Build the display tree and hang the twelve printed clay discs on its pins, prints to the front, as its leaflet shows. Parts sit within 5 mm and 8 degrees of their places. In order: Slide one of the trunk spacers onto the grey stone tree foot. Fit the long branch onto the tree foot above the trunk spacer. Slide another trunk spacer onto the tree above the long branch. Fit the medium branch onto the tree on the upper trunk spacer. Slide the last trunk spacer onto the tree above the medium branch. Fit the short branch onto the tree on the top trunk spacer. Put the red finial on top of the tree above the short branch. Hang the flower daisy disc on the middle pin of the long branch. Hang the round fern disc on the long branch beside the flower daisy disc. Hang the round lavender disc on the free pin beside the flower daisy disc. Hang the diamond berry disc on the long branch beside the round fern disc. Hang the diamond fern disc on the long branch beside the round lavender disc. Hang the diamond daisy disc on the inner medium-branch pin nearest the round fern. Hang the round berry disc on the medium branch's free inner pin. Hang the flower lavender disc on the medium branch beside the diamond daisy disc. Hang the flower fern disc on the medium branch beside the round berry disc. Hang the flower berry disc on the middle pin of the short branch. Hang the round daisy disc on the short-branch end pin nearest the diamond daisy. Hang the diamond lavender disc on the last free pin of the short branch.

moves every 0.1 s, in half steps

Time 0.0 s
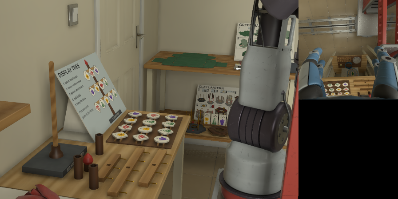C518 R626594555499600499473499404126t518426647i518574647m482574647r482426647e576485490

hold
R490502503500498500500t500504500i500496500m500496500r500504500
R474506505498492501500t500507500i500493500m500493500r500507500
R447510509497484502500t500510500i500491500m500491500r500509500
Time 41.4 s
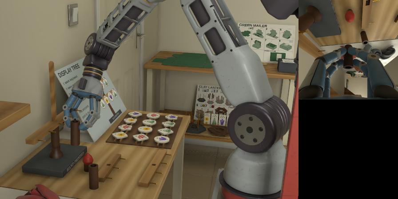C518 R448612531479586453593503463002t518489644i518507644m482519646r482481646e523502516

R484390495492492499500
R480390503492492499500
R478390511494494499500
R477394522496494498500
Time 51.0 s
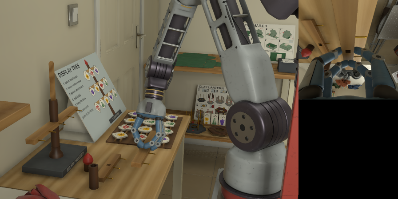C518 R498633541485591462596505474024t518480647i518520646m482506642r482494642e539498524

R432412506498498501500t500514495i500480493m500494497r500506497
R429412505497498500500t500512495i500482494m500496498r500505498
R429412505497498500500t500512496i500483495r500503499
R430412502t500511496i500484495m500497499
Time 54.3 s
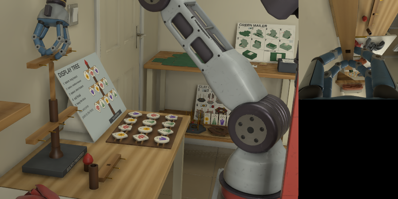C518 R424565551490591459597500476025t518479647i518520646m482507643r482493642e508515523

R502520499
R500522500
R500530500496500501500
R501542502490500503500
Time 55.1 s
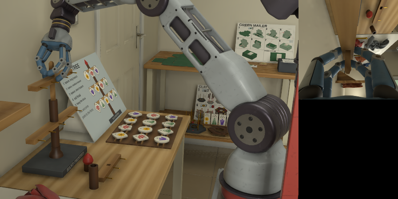C518 R424583551486582444597500476025t518479647i518520646m482507643r482493642e507519530

R501564504482500503500
R501556502
R500544500498500501500
R500530500t500508497i500488496m500498499r500502499
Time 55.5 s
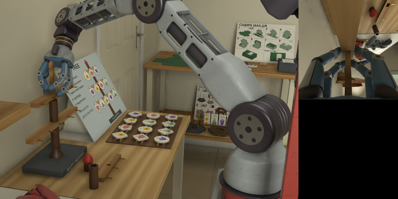C518 R424594551485576437597500476025t518479646i518520646m482507643r482493642e505523533

R500516500500500500500t500503499i500496499m500499500r500501500
Rt500499500i500501500m500501500r500499500
hold
Rt500499500i500501500m500501500r500499500
Rm500501500r500499500
Rt500497500i500503500m500503500r500497500
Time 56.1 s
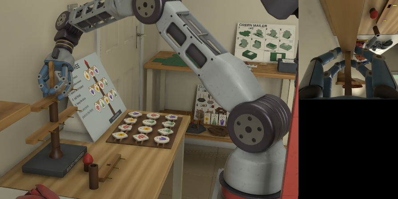C518 R424596551485576437597500476029t518477647i518522646m482508643r482492643e505524534

Rt500494500i500506500m500511502r500489502
Rt500493500i500508500m500517503r500483503
Rt500496500i500505500m500516503r500484503
Rt500499500i500502500m500511502r500489502
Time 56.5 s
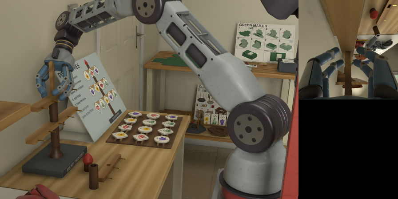C518 R424596551485576437597500476043t518470647i518529647m482523645r482477645e505524534

Rt500501500
hold
Rm500502500
Rr500499500
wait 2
R505488514
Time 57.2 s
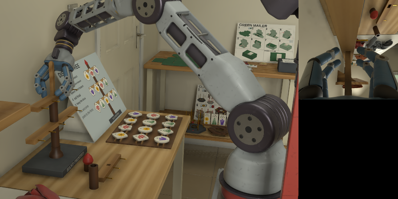C518 R424596551485576437597500476042t518471647i518529647m482529646r482472646e505524534

R509474528t500498500i500501500m500502500r500498500
R513460548502504503500t500497500i500503500m500503500r500497500
R517456557506508505500r500497500
R536462555508514507500
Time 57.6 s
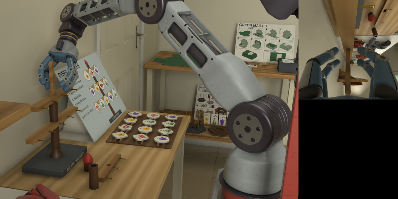C518 R426589560482577439596502474047t518469647i518531647m482531646r482469646e508524536

R554478540508516507500
R576492506505516504500
R586506471503514500500
R586516441503512498500
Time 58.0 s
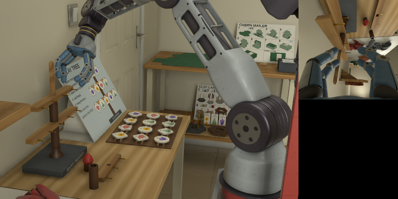C518 R440587562473579445593506463048t518468647i518532646m482532646r482468646e520511532

R580522431505508496500
R571528420508504497500
R563536416508502497500
R553546414508498497500
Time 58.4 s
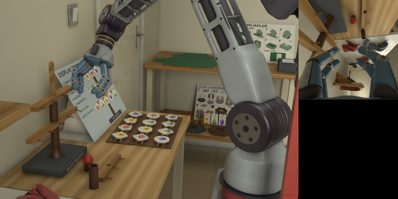C518 R454593547472581449591506459048t518468647i518532646m482532646r482468646e532499519

R544554415508496497500
R533564416509492496500
R525572422508490494500
R514582428508488494500
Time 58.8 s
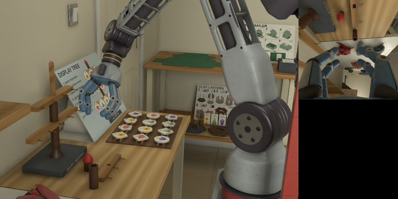C518 R462606530476585453593506464048t518468647i518532646m482532646r482468646e535495511

R505588436508488494500
R499592448507488492500
R494590462506490491500
R495572476502494493500
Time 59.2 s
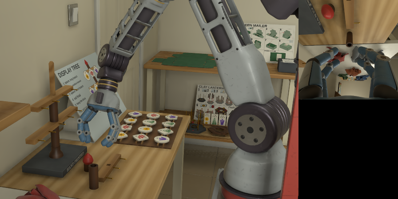C518 R463624519484588455596503472048t518468647i518532646m482532646r482468646e526499512

R497552490500496493500
R499528498
hold
hold
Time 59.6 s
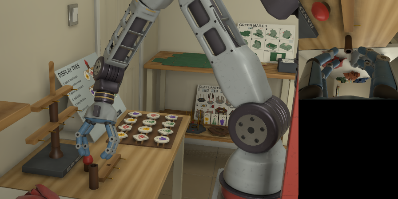C518 R463631518488588455596500473048t518468647i518532646m482532646r482468646e520502514

hold
hold
R500514500t500503500i500497500m500497500r500503500
R500530500t500504499i500495499m500495499r500505499
R501546502t500501500i500499500m500499500r500501500
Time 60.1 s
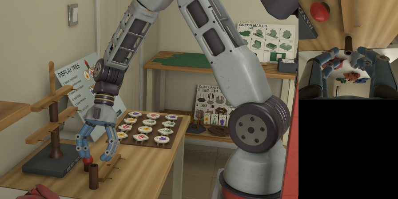C518 R462634518488588455596500473043t518471647i518530646m482530646r482471646e519503515

R501550502t500502500i500497500m500498500r500502500
R500548500t500505501i500495501m500495501r500505501
R500538500t500509500i500491500m500491500r500509500
R500520500t500501500i500499500m500499500r500501500
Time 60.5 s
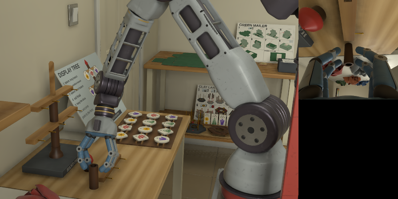C518 R463643518488588455596500473033t518476647i518525647m482525647r482476647e514508518

Rt500505498i500492498m500493498r500507498
Rt500502500i500499500m500499500r500501500
R500500500t500504500i500496500m500496500r500504500
Rt500499501i500501501m500501501r500499501
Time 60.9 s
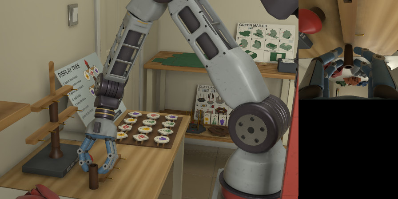C518 R463644518488588455596500473025t518480646i518521646m482522646r482479646e513509519

Rt500502499i500495499m500496499r500504499
Rt500504499i500493498m500493498r500507498
hold
Rt500504499i500494498m500492498r500508498
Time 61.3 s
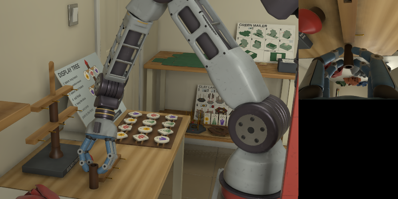C518 R463644518488588455596500473016t518483646i518515645m482520646r482481646e513509519

hold
Rr500507498
Ri500500501m500494498r500506498
Rm500493498r500507498
R500498500i500500501
Ri500499499
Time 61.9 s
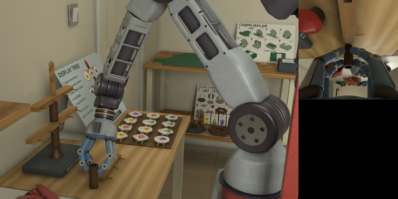C518 R463644518488588455596500473011t518485645i518512645m482519646r482481646e513509519

Ri500499499
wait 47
R500488500
R500472500501500502500
R496446508501502504500
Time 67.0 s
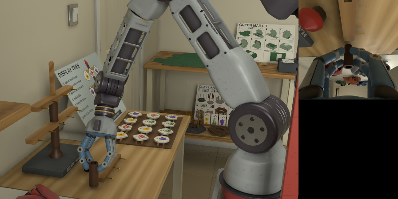C518 R463641518487588455596500473010t518485645i518511644m482519646r482481646e515507518

R487424520499504508500
R480406530496506508500
R473400535491506504500
R471398539488506501500
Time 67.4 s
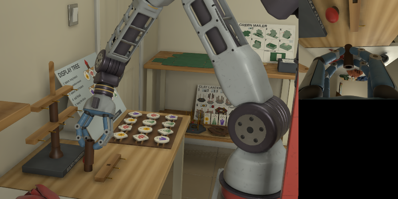C518 R459624523482587453595504470010t518485645i518511644m482519646r482481646e523501515

R470398540487504500500
R471398539489502498500
R470398540490502497500
R470396540490500497500
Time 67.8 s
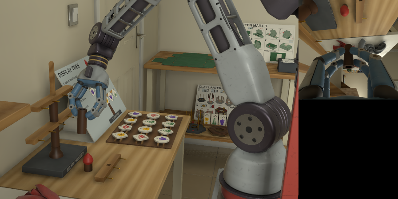C518 R453603531481583448595501467010t518485645i518511644m482519646r482481646e527499515

R470398540492498496500
R467398539494496495500
R466398538498496494500
R463400540498496494500
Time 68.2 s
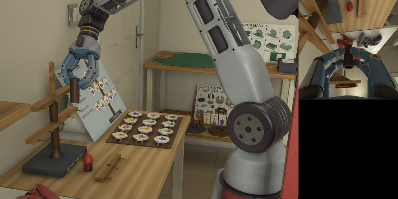C518 R446582539485582444595496469010t518485645i518511644m482519646r482481646e526501517

R461402541501496494500
R458406544504496495500
R456406545506496495500
R448416548510496497500
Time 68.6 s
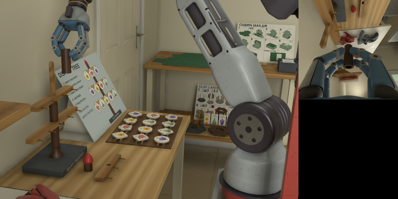C518 R438562548490584446596493472010t518485645i518511644m482519646r482481646e519507523

R442432550514496502500
R444454546512498506500
R454480539510500507500
R468496524506500508500
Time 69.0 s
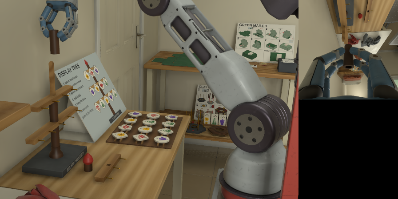C518 R428551558489588454596498473010t518485645i518511644m482519646r482481646e508519530

R483502510
hold
R500502500500500500500
hold
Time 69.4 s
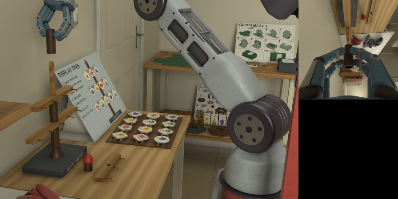C518 R426552559487588455596500473010t518485645i518511644m482519646r482481646e506521531

R500500500
hold
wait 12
R497512500
R495522496502500499500
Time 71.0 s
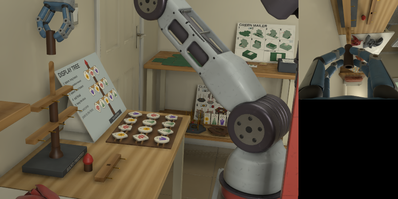C518 R426553559487588455596500473010t518485645i518511644m482519646r482481646e506521531

R496530495
R498530497503500500500
R500532500
R500532500
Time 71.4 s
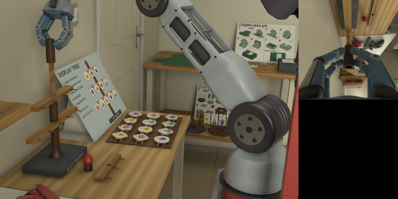C518 R425559558487589456596500473010t518485645i518511644m482519646r482481646e507519529

R500542500
R500556500
R500576500
R500588500
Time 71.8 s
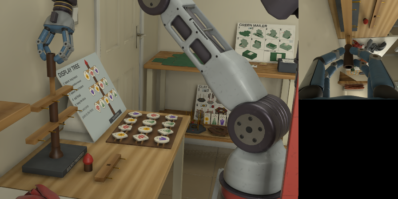C518 R425572558487589456596500473010t518485645i518511644m482519646r482481646e509517529

R500582500
R500564500
R500544500
R500530500i500501500
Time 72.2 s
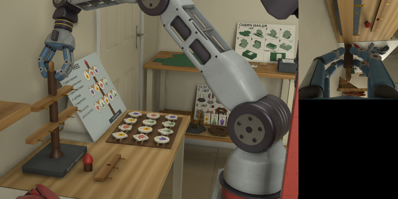C518 R425585558487589456596500473010t518485645i518511644m482519646r482481646e508518529

R498516501t500497501i500505501m500497499r500503499
Rt500491501i500512502m500504500r500496500
Rt500487502i500516503m500509501r500491501
Rt500489501i500513502m500509501r500490501
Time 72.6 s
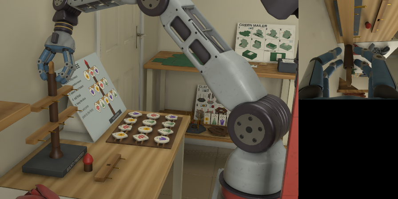C518 R425586558487589456596501473033t518475647i518524646m482525646r482475646e508518529

Rr500493501
Rt500498500r500497500
Rm500501500
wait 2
R506488515
